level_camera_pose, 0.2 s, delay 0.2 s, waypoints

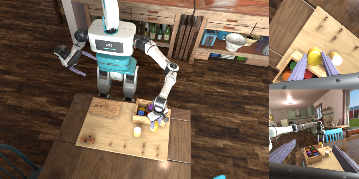R -282 949 944, 88 7 -47, -47 25 -85, 128. L 167 1176 629, 0 100 0, -82 0 -57, 47. Base. Camera 1325, 2 79 62, 100 -2 0
R430737486588507453453525415128 L542794407500600500418500443047 B500500500

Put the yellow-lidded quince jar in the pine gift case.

L532785432500600500418500443038
